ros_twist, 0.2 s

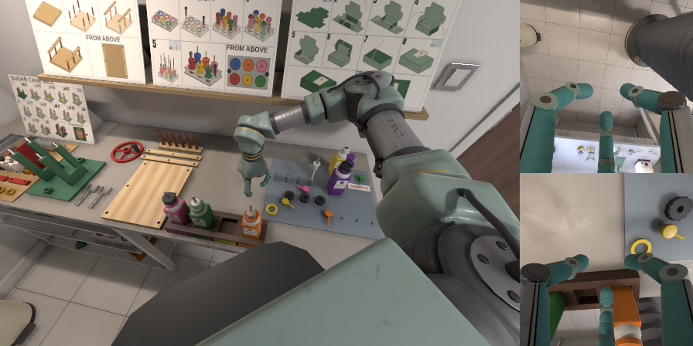R 475 -187 129, 0 0 -100, -95 -31 0, 51, tips 0 -33 146, 29 17 146, -29 17 146. L 269 425 584, 0 0 -100, 5 -100 0, 40, tips 0 28 146, 24 -14 146, -24 -14 146. Head -25 50. Camera 95 -32 690, 58 -28 -77, -43 -90 0

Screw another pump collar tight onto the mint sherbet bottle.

right_twist: {linear: {x: -0.057, y: -0.206, z: -0.108}, angular: {x: 0.01, y: 0.00, z: 1.44}}
right_gripper: {position: 0.051}
right_thumb: {thumb_x: 0.000, thumb_y: 0.000, thumb_z: 0.000}
right_index: {index_x: 0.000, index_y: 0.000, index_z: 0.000}
right_middle: {middle_x: 0.000, middle_y: 0.000, middle_z: 0.000}
left_twist: {linear: {x: 0.000, y: 0.000, z: 0.000}, angular: {x: 0.00, y: 0.00, z: 0.00}}
left_gripper: {position: 0.040}
left_thumb: {thumb_x: 0.000, thumb_y: 0.000, thumb_z: 0.000}
left_index: {index_x: 0.000, index_y: 0.000, index_z: 0.000}
left_middle: {middle_x: 0.000, middle_y: 0.000, middle_z: 0.000}
head: {pan: 0.00, tilt: 0.00}
